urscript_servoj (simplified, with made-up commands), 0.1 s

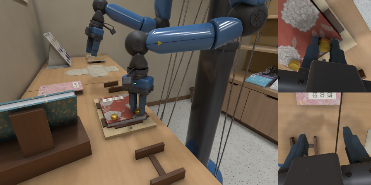R joints -3 -4 116 3 -94 -24, 468 -184 196, 30 6 -95, 45 -89 8, 66. L joints -6 -24 108 0 -85 -121, 279 193 50, 0 0 -100, -80 61 0, 24. Torso joints 845. Base. Camera 348 662 323, -14 -90 -40, -99 16 0
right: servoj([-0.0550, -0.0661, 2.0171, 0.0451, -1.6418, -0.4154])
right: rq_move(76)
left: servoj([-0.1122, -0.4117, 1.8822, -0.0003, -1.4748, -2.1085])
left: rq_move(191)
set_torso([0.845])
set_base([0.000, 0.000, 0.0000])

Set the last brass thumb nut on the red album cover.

left: servoj([-0.1090, -0.4111, 1.8810, 0.0023, -1.4743, -2.5748])
left: rq_move(228)
set_base([0.000, 0.000, -0.0003])
